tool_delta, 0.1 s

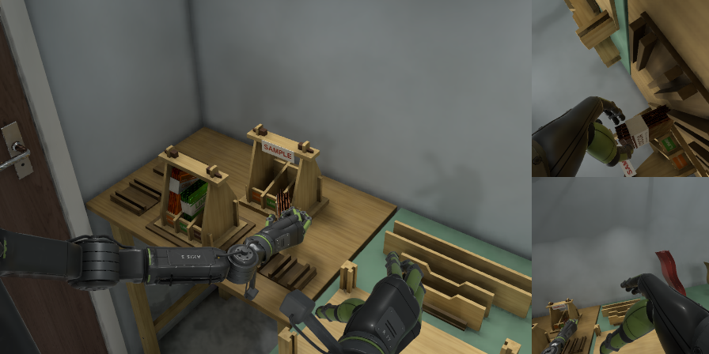R 100 582 528, -17 55 82, 84 -35 41, 96, tips 15 -12 123, 21 106 124, 4 106 125, -13 107 122, -28 104 102. L 9 921 1060, -4 15 99, -100 -2 -4, 44, tips 15 -17 124, 24 -77 126, 6 -77 126, -10 -41 66, -21 -39 60. Base. Camera 1027, -2 60 80, 100 4 0

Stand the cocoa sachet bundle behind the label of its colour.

R500500500 L500500500500500500491t500495500i500505500m500505500r500500500l501500499 B500500500
